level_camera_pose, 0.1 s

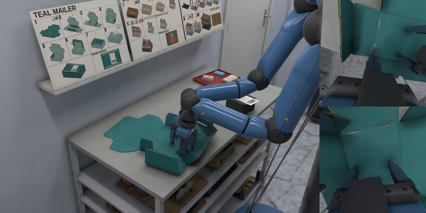R 102 822 1152, -12 97 -23, -88 0 47, 87. L 100 761 1031, -7 100 4, 47 0 88, 3. Base. Camera 840, 0 48 88, 100 0 0
R526706538488597477412500547087 L525690508493600504547500588003 B500500500

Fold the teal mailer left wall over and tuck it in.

R526709538488597477411500546088 L519695511496600502547500589000
